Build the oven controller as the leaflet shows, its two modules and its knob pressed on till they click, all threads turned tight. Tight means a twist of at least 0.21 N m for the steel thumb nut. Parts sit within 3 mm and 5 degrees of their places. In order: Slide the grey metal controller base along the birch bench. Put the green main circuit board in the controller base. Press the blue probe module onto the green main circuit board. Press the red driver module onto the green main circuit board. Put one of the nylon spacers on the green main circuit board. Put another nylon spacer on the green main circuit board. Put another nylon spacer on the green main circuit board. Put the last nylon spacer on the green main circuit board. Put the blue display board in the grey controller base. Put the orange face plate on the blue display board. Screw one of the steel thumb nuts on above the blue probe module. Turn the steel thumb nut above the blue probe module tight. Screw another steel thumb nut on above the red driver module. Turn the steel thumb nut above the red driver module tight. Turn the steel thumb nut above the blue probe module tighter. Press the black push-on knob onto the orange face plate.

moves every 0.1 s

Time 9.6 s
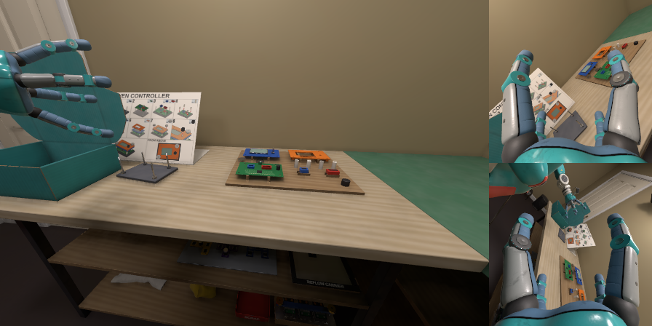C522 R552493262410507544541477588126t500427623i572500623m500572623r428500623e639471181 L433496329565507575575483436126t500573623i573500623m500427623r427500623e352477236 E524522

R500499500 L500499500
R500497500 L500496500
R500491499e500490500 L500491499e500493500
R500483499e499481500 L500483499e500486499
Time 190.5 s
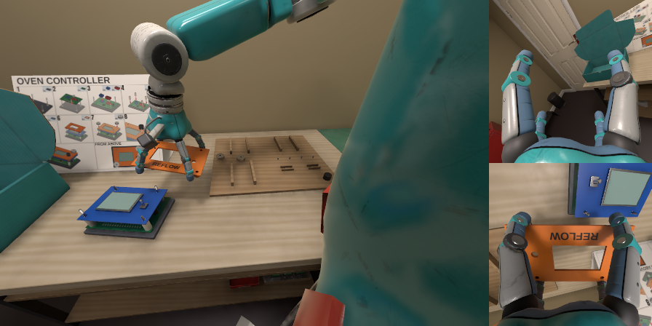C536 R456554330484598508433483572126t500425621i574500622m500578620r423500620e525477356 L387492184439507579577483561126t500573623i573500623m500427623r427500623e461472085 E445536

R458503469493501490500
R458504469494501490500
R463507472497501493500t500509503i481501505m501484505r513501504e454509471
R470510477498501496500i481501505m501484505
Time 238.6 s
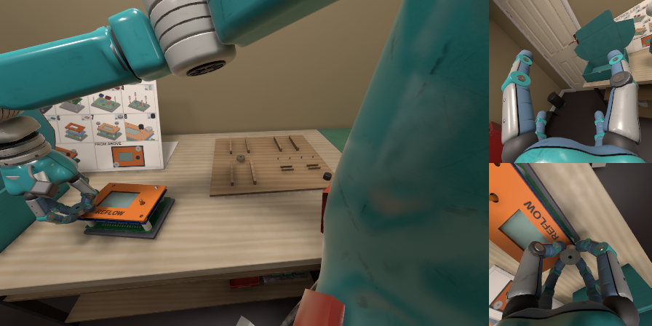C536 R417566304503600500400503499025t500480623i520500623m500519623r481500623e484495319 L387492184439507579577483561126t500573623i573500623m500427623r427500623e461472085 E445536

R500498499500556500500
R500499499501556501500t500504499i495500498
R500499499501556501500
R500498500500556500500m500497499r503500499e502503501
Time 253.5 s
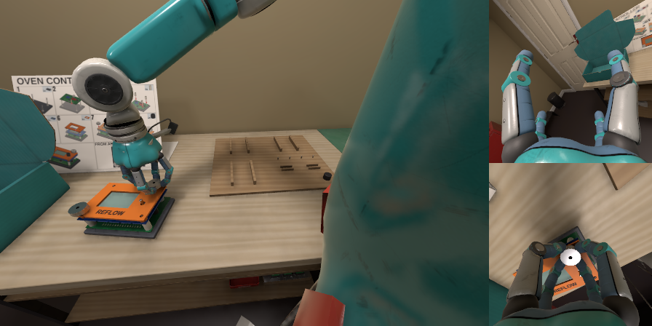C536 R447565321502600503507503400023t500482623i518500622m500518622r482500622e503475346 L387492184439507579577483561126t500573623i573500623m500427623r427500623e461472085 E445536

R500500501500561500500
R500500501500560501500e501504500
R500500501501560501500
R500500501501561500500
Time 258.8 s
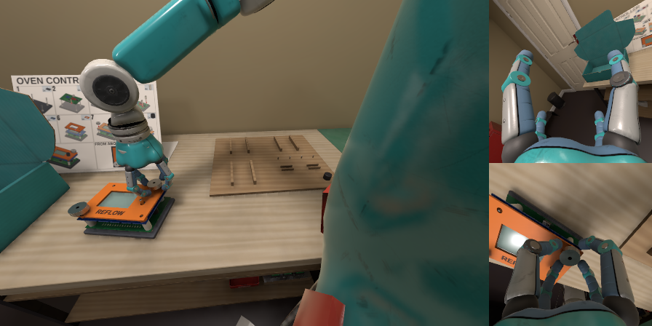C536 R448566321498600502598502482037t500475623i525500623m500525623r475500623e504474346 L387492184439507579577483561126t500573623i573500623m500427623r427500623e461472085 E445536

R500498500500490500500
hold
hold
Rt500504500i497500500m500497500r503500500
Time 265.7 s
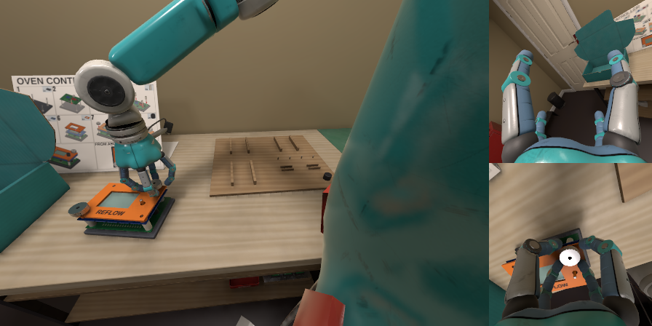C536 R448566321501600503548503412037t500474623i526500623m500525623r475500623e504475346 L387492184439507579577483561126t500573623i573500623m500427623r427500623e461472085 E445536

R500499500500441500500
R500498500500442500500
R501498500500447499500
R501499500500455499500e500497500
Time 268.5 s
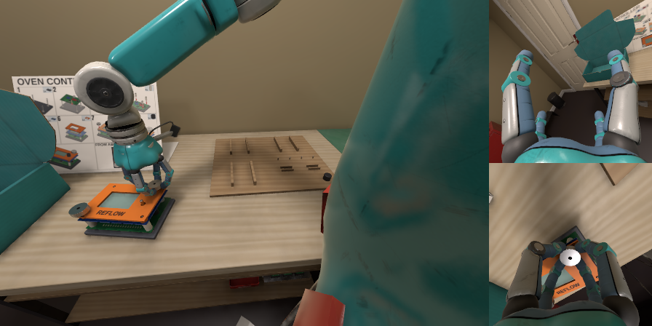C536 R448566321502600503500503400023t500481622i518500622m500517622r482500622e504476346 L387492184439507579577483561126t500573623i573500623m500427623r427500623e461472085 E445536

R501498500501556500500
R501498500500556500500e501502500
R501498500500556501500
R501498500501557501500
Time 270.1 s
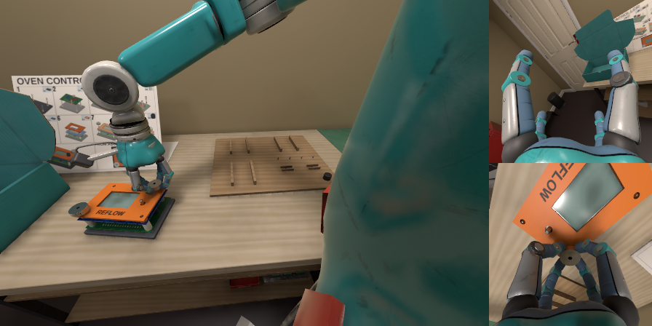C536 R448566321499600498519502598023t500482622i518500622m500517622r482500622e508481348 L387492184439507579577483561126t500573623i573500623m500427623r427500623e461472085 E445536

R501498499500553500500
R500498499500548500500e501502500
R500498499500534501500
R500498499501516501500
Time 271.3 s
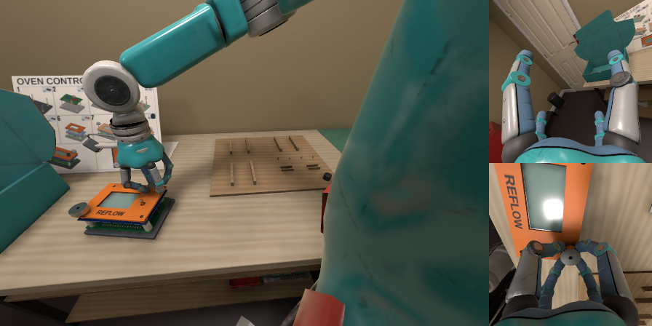C536 R448566321498600500563501578027t500480622i520500623m500520623r480500623e509482348 L387492184439507579577483561126t500573623i573500623m500427623r427500623e461472085 E445536

R500498500500454499500t500496500i503500500m500503500r496500500
R500499500500445499500t500498500i503500499m500503499e497496499
R500499500499441499500t500499500
R500499500499441500500t500499500i503500500m500502500r498500500e497496499
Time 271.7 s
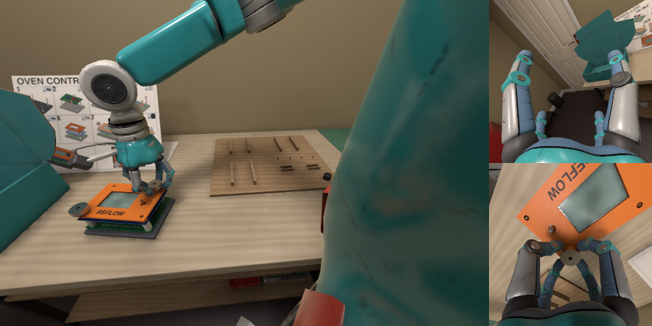C536 R448566321500600498487502599032t500477622i523500622m500523622r477500623e507480347 L387492184439507579577483561126t500573623i573500623m500427623r427500623e461472085 E445536

R501499500500441500500t500498501m500503501r498500500
R501499500500441500500i502500501r498500500
R500498500500440499500r498500500e496496498
R500498500500441499500t500499500
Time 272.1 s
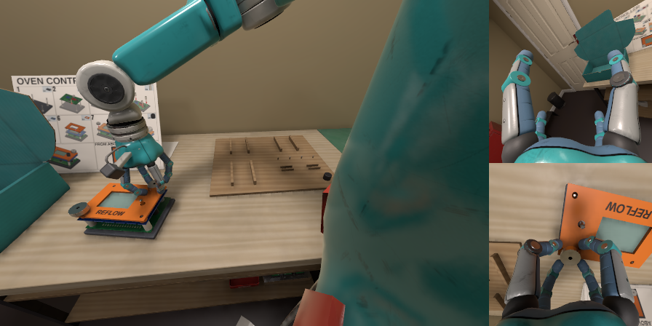C536 R448566321502600499415503553037t500475623i525500623m500525623r475500623e506479347 L387492184439507579577483561126t500573623i573500623m500427623r427500623e461472085 E445536

R500499500500441499500i501500500
R501500500500441500500e496497498
R500499500500441500500
R500498499500440499500
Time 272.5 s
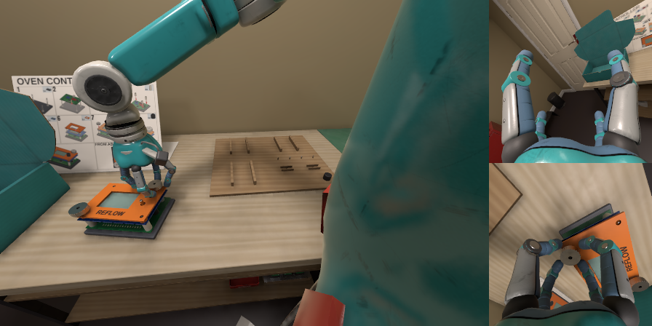C536 R448566321503600501405504469037t500474623i526500623m500525623r474500623e504478346 L387492184439507579577483561126t500573623i573500623m500427623r427500623e461472085 E445536

R500499499500440499500
R501499500499441499500e497495499
R501498500499442499500
R501498500500441500500m500501500
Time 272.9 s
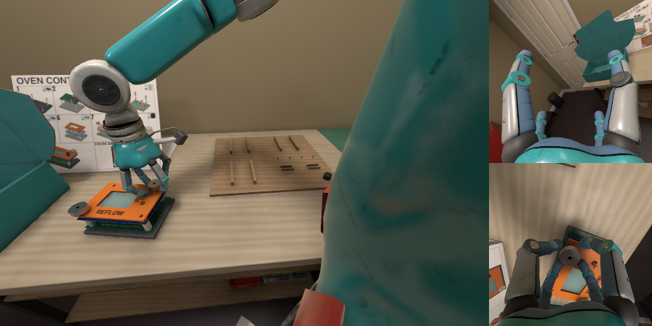C536 R448565321503600503463504407037t500474623i526500623m500525623r474500623e503476346 L387491184439507579577483561126t500573623i573500623m500427623r427500623e461472085 E445536

R500499500500440500500
R501499500500441500500e499496500
R501499499499441500500
R501498500500441499500
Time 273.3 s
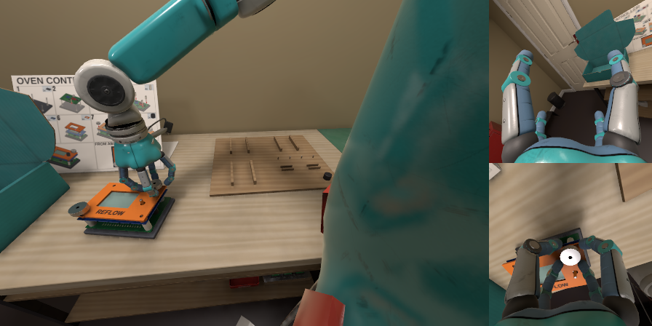C536 R448566321500600503548503412038t500474623i526500623m500526623r474500623e504475346 L387492184439507579577483561126t500573623i573500623m500427623r427500623e461472085 E445536

R501499500500441499500e500497500
R500499500500442500500
R500499499499447500500
R501499499500455499500
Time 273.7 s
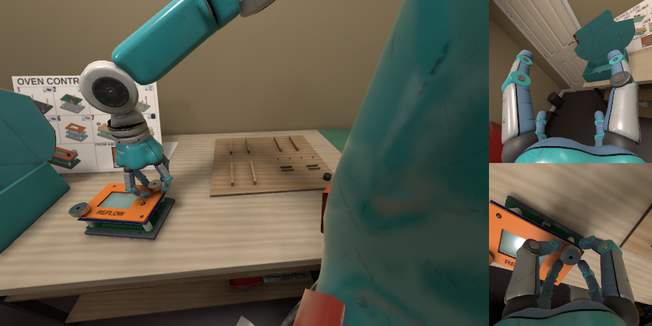C536 R448566321499600502597502475038t500474623i526500623m500526623r474500623e504474346 L387492184439507579577483561126t500573623i573500623m500427623r427500623e461472085 E445536

R501499500500473500500
R500499500
R500499500500499500500e498497499
hold
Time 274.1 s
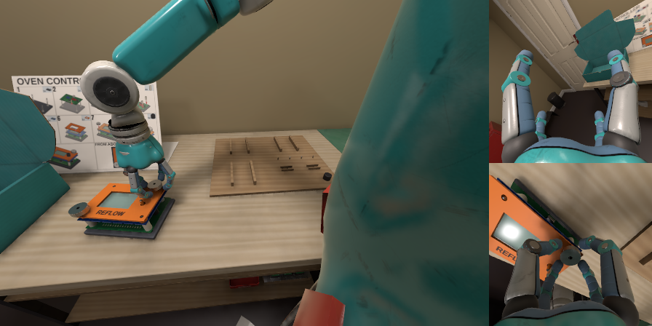C536 R448566321499600502600502491038t500474623i526500623m500526623r474500623e504474346 L387492184439507579577483561126t500573623i573500623m500427623r427500623e461472085 E445536

hold
Rt500504500i496500500m500496500r504500500
Rt500505500i495500500m500495500r505500500
Ri495500500r505500500
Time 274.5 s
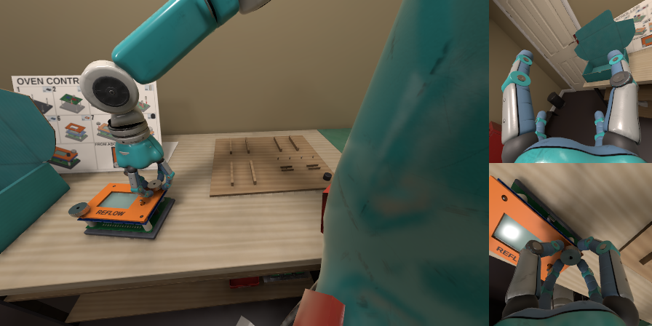C536 R448566321499600502600502490031t500478623i522500623m500523623r478500623e504473346 L387492184439507579577483561126t500573623i573500623m500427623r427500623e461472085 E445536

Rt500504500i495500500m500495500r505500500
Rt500503499i495500498m500495498r505500498
Rt500502500i498500500m500498500r502500500
Rt500502499i496500498m500496498r504500498
Rt500506498i491500497m500492497r509500497
R501498500500502500500t500508497i488500495m500488495r512500495
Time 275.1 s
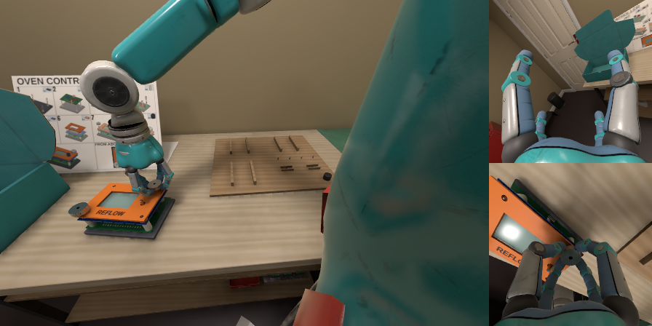C536 R448566321499600502599502490024t500482623i519500623m500519622r482500623e504473346 L387492184439507579577483561126t500573623i573500623m500427623r427500623e461472085 E445536

R501498500500511500500t500507497i488500495
R500498500500524500500m500490496r510500495
R500498500500539500500i490500496m500491496r509500496
R500498499501550501500t500506497i491500496m500492496
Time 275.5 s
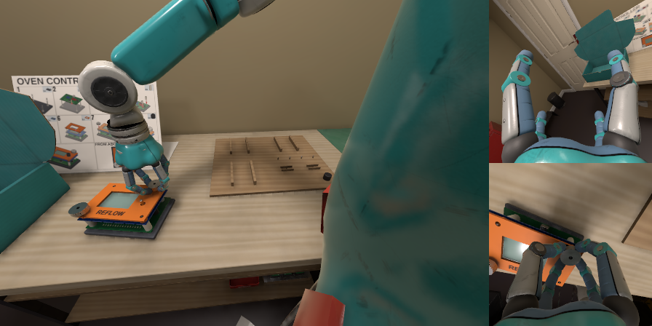C536 R448566321499600502591502458023t500482623i518500623m500518622r482500622e504474346 L387492184439507579577483561126t500573623i573500623m500427623r427500623e461472085 E445536

R500498499501555501500t500505497r508500496e499501499
R500498500500556500500m500492497
R500498500500556500500t500506497r509500496
R500498500501556501500t500507497i489500495m500490496r510500496e499503499
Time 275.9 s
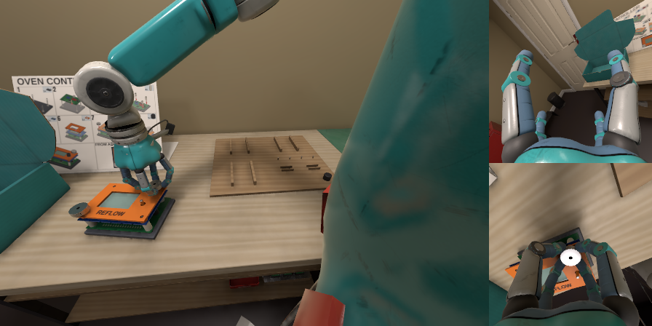C536 R448566321502600503530503405024t500482622i519500623m500518622r482500622e504476346 L387492184439507579577483561126t500573623i573500623m500427623r427500623e461472085 E445536

R501498499501556501500
R501498499500556501500r511500495e500502500
R500498500500556500500
R500498500500556500500
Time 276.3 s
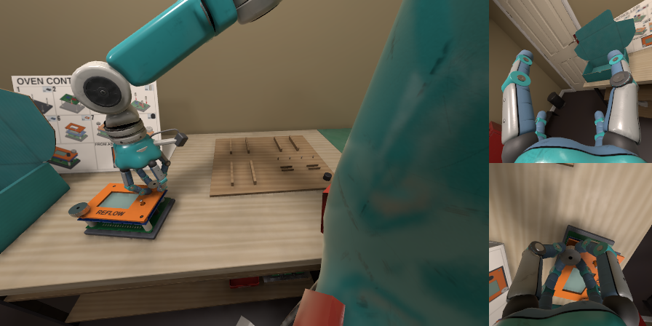C536 R448566321504600502441504419023t500482622i518500623m500518622r482500622e504477346 L387492184439507579577483561126t500573623i573500623m500427623r427500623e461472085 E445536

R500498500500556501500e502502501
R500498500501556501500
R500498500501556500500
R500498500500556500500e502501501
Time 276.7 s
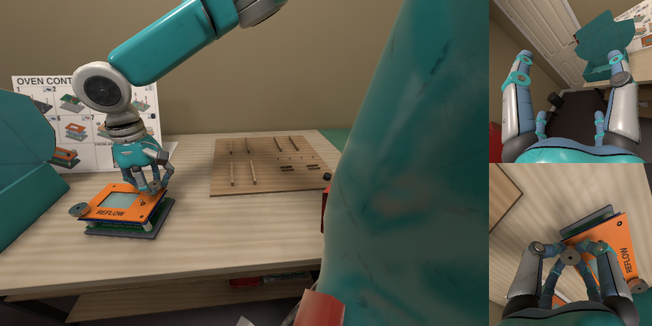C536 R448566321504600500401504489023t500482622i518500623m500518622r482500622e504478346 L387492184439507579577483561126t500573623i573500623m500427623r427500623e461472085 E445536

R501498500500557501500
R500498499501556501500
R500498499500556500500
R500498499500556500500e504501502
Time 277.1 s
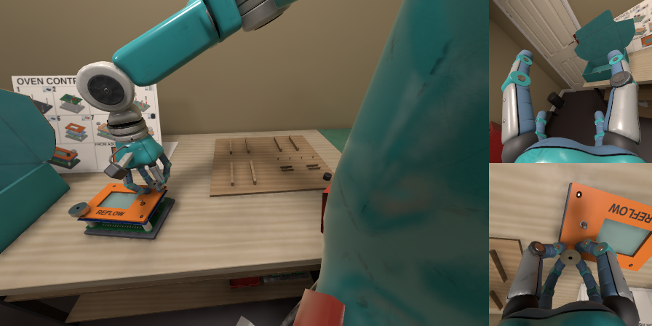C536 R448566321503600498425503566023t500482622i518500622m500518622r482500622e506479347 L387492184439507579577483561126t500573623i573500623m500427623r427500623e461472085 E445536

R500498499500556501500t500508496i487499494m500488494r513499494
R500498499501556501500t500506497i490499496m500491496r510499496
R500498500500557500500t500508497i489499495m500489495r512499495e502501501
R500498500500556500500t500509496i487499494m500488494r513499494
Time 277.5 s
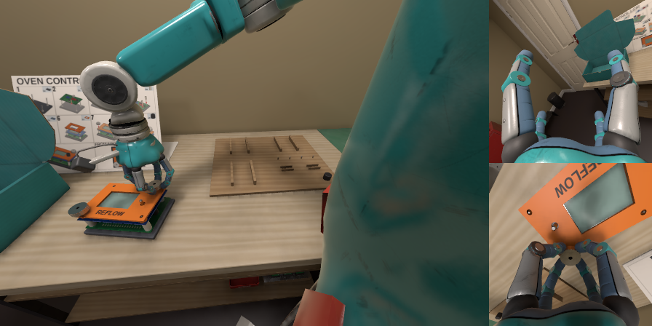C536 R448566321500600498499502600023t500482622i518500622m500518622r482500623e507480347 L387492184439507579577483561126t500573623i573500623m500427623r427500623e461472085 E445536

R500498499501556501500t500507497i489499495m500489495r512499495
R500498499501555501500i490499495m500490495r511499495
R500498499500551501500t500508497i488499495m500489495r512499494e502502501
R500498500500543500500t500508496i487499494m500488494r513499494
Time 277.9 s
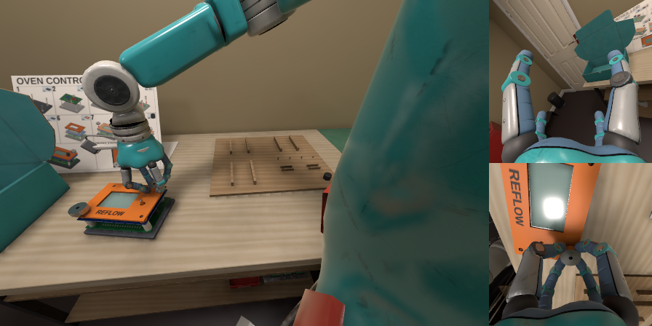C536 R448566321498600499569501573023t500482622i518500623m500518622r482500622e508481348 L387492184439507579577483561126t500573623i573500623m500427623r427500623e461472085 E445536

R500498500500525500500i487499494r513499494
R500498500500509500500i488499494r512499494
Rt500506497i490499495m500490495r510499495
Ri490499496m500491497r509499496
Rt500504498i493499497m500493497r507499497
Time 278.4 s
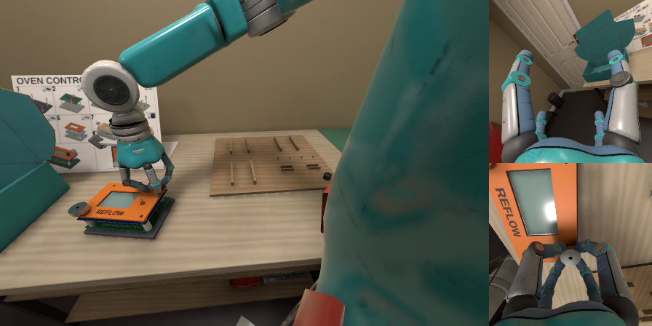C536 R448566321499600500579501562023t500482622i518500622m500518622r482500622e509482348 L387492184439507579577483561126t500573623i573500623m500427623r427500623e461472085 E445536

R500498499500496500500t500502499i497500499m500497499r503500499
R500498499500491500500t500499500i501500500m500501500r499500500
R501498499500479500500t500498500i502500500m500502500r498500500
R501498500500466500500t500497500i503500500m500503500r497500500
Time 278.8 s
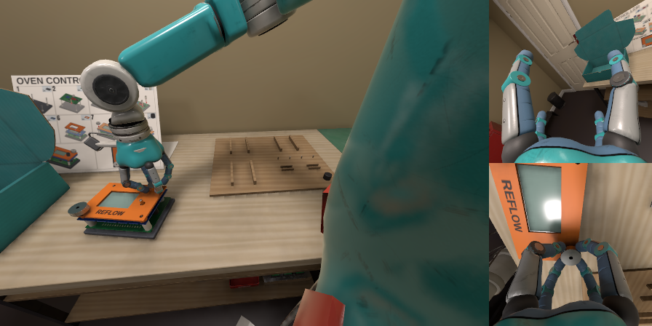C536 R448566321499600499568501573027t500481622i520500623m500521623r480500623e508481348 L387492184439507579577483561126t500573623i573500623m500427623r427500623e461472085 E445536

R501499500500454500500t500496500i504500500m500503500r496500500
R500499500500446500500
R500499499500442499500t500498500m500502500r497500500e496495498
R500499500500441499500t500498500i502500500m500502500r497500500
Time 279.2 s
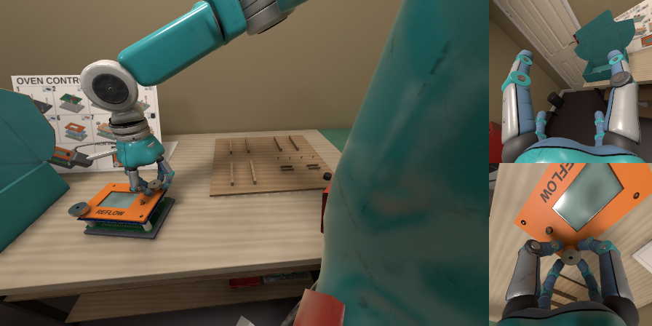C536 R448566321500600498499502600033t500477622i524500623m500523623r477500623e508481347 L387492184439507579577483561126t500573623i573500623m500427623r427500623e461472085 E445536

R500499500499440500500m500502500
R501499500499440499500e495497498
R501499500500441499500t500499500i501500500
R500498499500441500500m500501500
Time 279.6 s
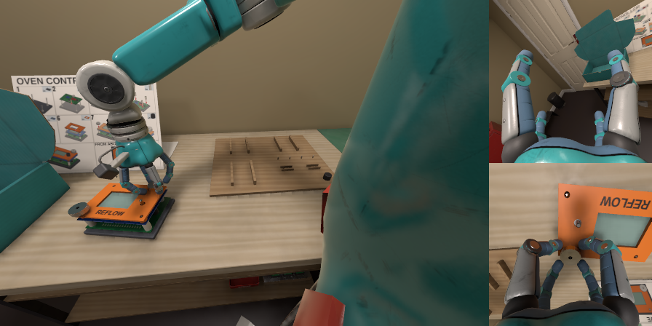C536 R448566321502600498422503563036t500475622i525500623m500525623r475500623e506479347 L387492184439507579577483561126t500573623i573500623m500427623r427500623e461472085 E445536

R501499499500441500500t500499501e496497498
R500499500500441499500
R500499500500441499500
R500499500499440499500e498496499
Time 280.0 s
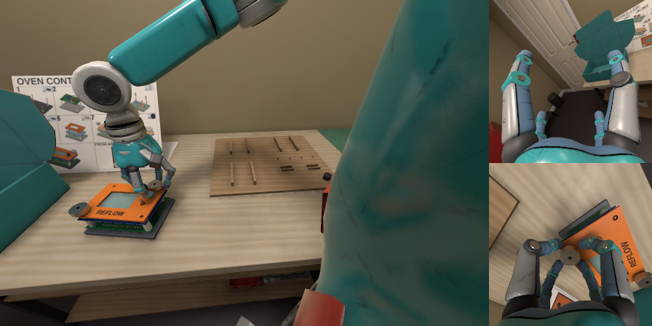C536 R448566321504600501402504480038t500474623i525500623m500526623r475500623e505478346 L387492184439507579577483561126t500573623i573500623m500427623r427500623e461472085 E445536

R501498500499440500500
R501498499500441500500
R501499499500441500500e498497499
R500499499500441499500
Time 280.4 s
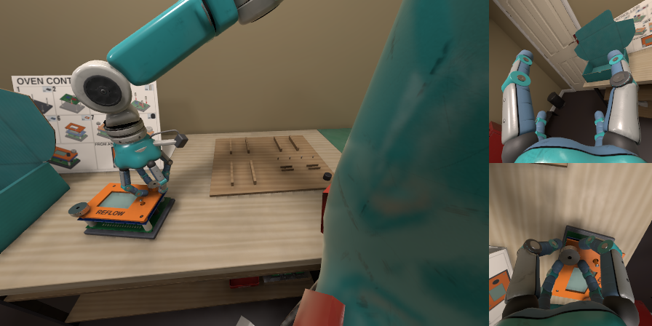C536 R448566321503600502453503412038t500474623i525500623m500526623r475500623e504477346 L387492184439507579577483561126t500573623i573500623m500427623r427500623e461472085 E445536

R500499500500441499500
R501499500500441500500e500496501
R501498500499441500500
R501498500500441499500
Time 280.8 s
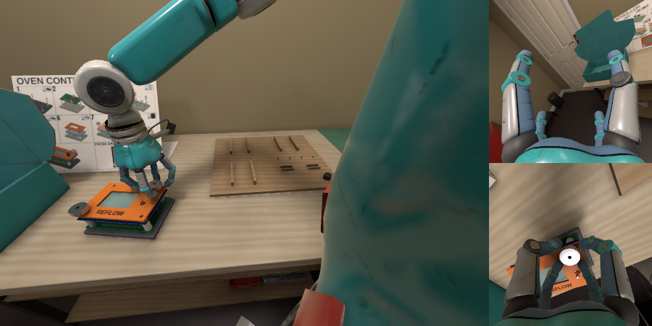C536 R448566321501600503538503408038t500474623i525500623m500525623r475500623e504475346 L387492184439507579577483561126t500573623i573500623m500427623r427500623e461472085 E445536

R500499500500441500500e499496500
R500499500500441500500
R501499500500447499500
R501499500500456499500
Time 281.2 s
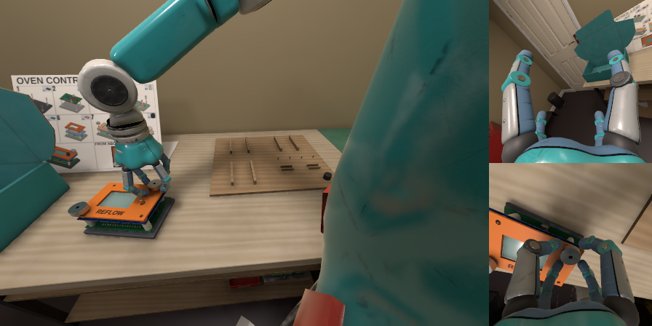C536 R448566321499600503594502467038t500474623i525500623m500525623r475500623e504473346 L387491184439507579577483561126t500573623i573500623m500427623r427500623e461472085 E445536

R500499500499473500500
hold
hold
hold
Rt500506500i495500500m500496500r504500500
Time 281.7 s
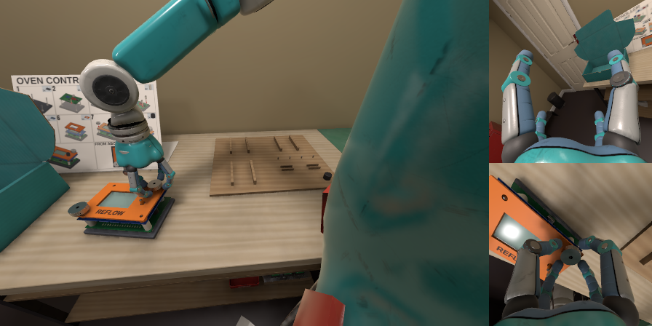C536 R448566321498600502600502490038t500474623i525500623m500525623r475500623e504474346 L387491184439507579577483561126t500573623i573500623m500427623r427500623e461472085 E445536

hold
Rt500506500i495500500m500495500r504500500
Ri496500500m500495500r504500500
Rt500504498i495500498m500495498r505500498
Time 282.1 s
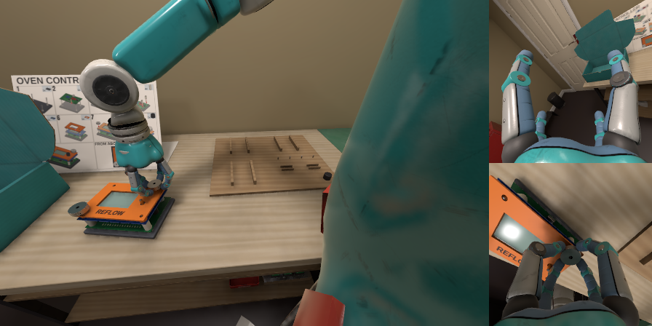C536 R448566321498600502600502490027t500480624i520500623m500521623r479500623e504474346 L387491184439507579577483561126t500573623i573500623m500427623r427500623e461472085 E445536

Rt500508497i489500496m500490496r510500496
Rt500508496i490500495r509500496
R501498499
R501498499500506500500
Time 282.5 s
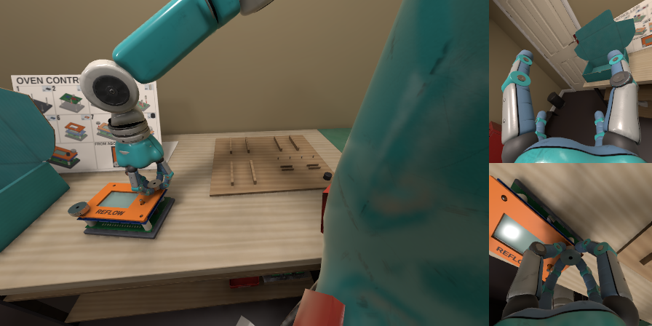C536 R448566321498600502599502489023t500482623i519500622m500519622r482500622e504474346 L387491184439507579577483561126t500573623i573500623m500427623r427500623e461472084 E445536

R501498499501517500500m500492496
R501498499501531500500t500508496i489500495m500490495r509500496e497499498
R501498499500545500500
R501498499500553501500t500510496i487500494m500489495r511500495
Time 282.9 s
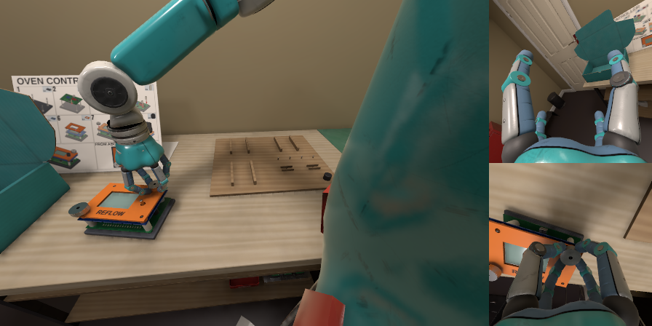C536 R448566321500600503580502441023t500482623i518500622m500518622r482500622e504474346 L387492184439507579577483561126t500573623i573500623m500427623r427500623e461472085 E445536

R500498499500556501500t500508496i489500495m500490496r509500496e499502499
R500498499500556500500i490500495m500491496
R500498499501556500500t500507497i491500496m500492497r508500497
R500498500501556500500
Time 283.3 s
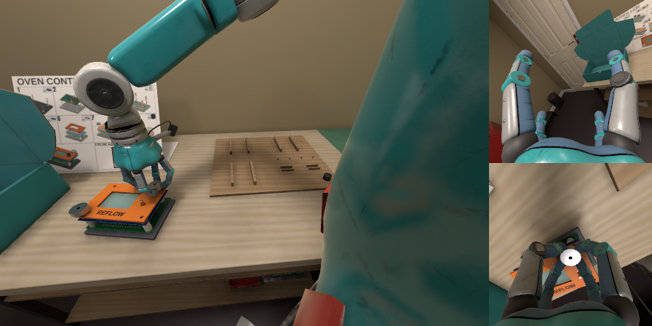C536 R448566321502600504510503401023t500482623i518500622m500518622r482500622e503476346 L387492184439507579577483561126t500573623i573500623m500427623r427500623e461472085 E445536

R500498500500556501500t500508497i490500496m500491496e500502500
R500498500500556501500t500507497i491500496m500492496
R500498500501557501500
R500498500501557500500e501502500
